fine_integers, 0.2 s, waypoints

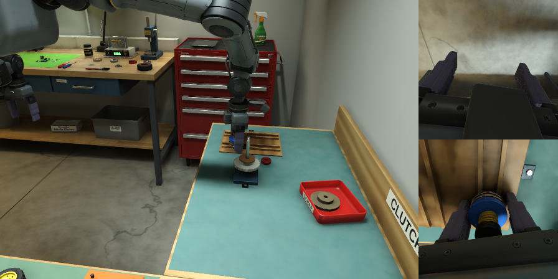R 327 -566 19, 0 0 -100, -92 -40 0, 56. L 267 286 33, 0 0 -100, 0 -100 0, 94. Base. Camera -609 -759 522, 85 27 -46, 30 -95 0
32687,-56560,1922,-26259,17185,38,5625,26740,28649,3293,-31415,2,6,9400,0,0,0

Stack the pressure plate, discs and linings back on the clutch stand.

32670,-56562,1888,-26259,17195,31,3942,26737,28654,3323,-31415,2,5,9400,-20,-7,-3
